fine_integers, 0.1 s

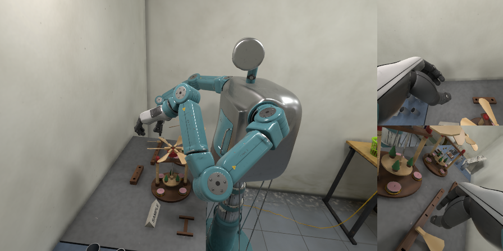R 421 -404 123, -1 -1 -100, 13 99 -1, 10, tips 15 29 125, 15 65 126, 6 43 74. L 460 131 428, 11 -46 -88, -97 -24 0, 31, tips 15 -23 125, 22 -69 125, 4 -70 125. Base. Camera 410 803 784, -13 -89 -44, -99 11 7
42144,-40389,12263,-1995,-31297,159,964,1493,2940,12459,1488,6480,12593,649,4329,7428,45986,13097,42774,21987,-17149,5471,3142,1505,-2318,12459,2151,-6946,12500,428,-6975,12516,0,0,0

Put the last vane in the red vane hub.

43077,-42344,8217,-2742,-31312,88,962,1539,3003,12462,1467,6484,12589,644,4321,7429,46019,13105,42795,21982,-17147,5472,3192,1523,-2262,12460,2152,-6997,12501,430,-6979,12512,1,0,0
